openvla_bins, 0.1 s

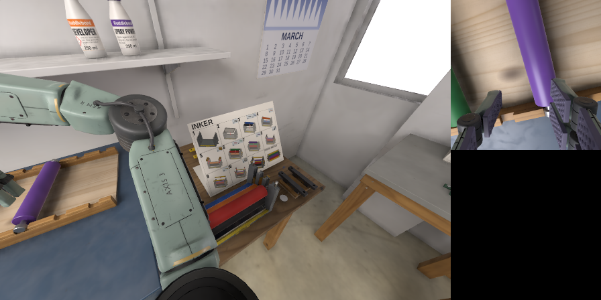R -519 102 334, -5 78 62, 98 -9 19, 49. Base. Head -15 39. Camera 1355, 0 -77 -64

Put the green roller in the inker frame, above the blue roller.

108 129 126 128 119 121 105 128 128 128 128 128
